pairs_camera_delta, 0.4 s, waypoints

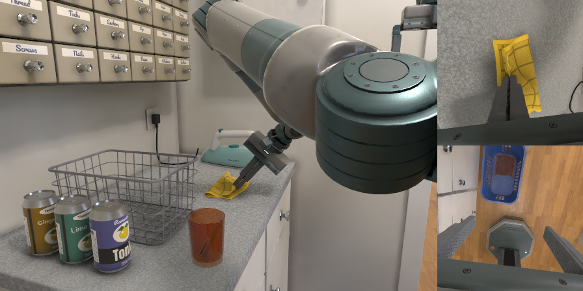R 478 -144 718, 2 98 20, 93 6 -36, 128. L 62 116 968, -54 69 49, -71 -68 18, 2. Camera 1254, -2 -98 -21

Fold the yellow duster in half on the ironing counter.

R: position x=+0 y=+0 z=+0 rotation rx=+0.1 ry=+0.0 rz=+0.0 | L: position x=-6 y=-1 z=-9 grip=-1
